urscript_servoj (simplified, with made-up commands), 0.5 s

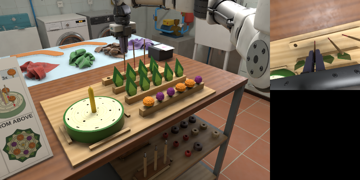R joints 39 98 -94 62 -81 90 -157, 886 -92 997, 1 0 -100, -1 -100 0, 5. Torso joints 679. Base. Camera 153 367 1273, 71 -50 -50, -59 -81 -3
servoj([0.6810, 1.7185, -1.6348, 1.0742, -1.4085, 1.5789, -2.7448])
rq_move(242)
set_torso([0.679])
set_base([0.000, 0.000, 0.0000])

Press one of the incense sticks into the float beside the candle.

servoj([0.6761, 1.7483, -1.6179, 1.0615, -1.3910, 1.6098, -2.7491])
rq_move(255)
set_base([0.000, 0.000, 0.0003])
